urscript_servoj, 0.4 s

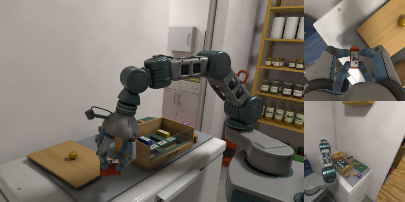R joints 41 -102 42 64 6 61 144, 474 356 108, 16 17 -97, 3 -99 -17, 36, tips 0 -27 157, 30 0 157, 0 28 157, -28 0 157. Torso joints 575. Base. Camera 76 836 465, 48 -84 -25, -86 -50 6
servoj([0.7157, -1.7725, 0.7392, 1.1102, 0.1122, 1.0621, 2.5073])
rq_move(198)
set_thumb([0.000, -0.027, 0.157])
set_index([0.030, 0.000, 0.157])
set_middle([0.000, 0.028, 0.157])
set_ring([-0.028, 0.000, 0.157])
set_torso([0.575])
set_base([0.000, 0.000, 0.0000])

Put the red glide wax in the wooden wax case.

servoj([0.9512, -1.9378, 0.5091, 1.3006, 0.1730, 0.9883, 2.5952])
rq_move(221)
set_thumb([0.000, -0.016, 0.152])
set_index([0.014, 0.000, 0.150])
set_middle([0.000, 0.010, 0.149])
set_ring([-0.010, 0.000, 0.150])
